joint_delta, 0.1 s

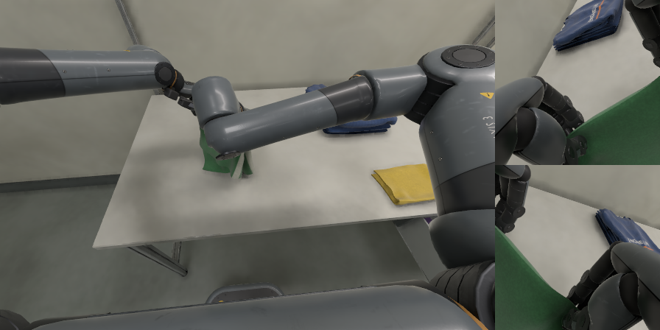R joints 91 45 -84 123 62 -102 135, 517 -17 985, 6 5 -100, 78 -62 2, 3, tips 17 31 123, 24 51 125, 6 51 124, -13 48 121. L joints 98 64 -97 101 113 -37 -4, 621 82 982, -5 -6 -100, -60 80 -2, 1, tips 18 -45 119, 25 -61 124, 6 -63 125, -13 -57 122. Torso joints 616. Base. Head -5 52. Camera 125 -6 1364, 61 -5 -79, -9 -100 0

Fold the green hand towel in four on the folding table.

R506504510501510495491497t506543478i498473486m500488494r500500500 L517503494501510496503499t504474485i498523490m500515493r500501499 B500500500
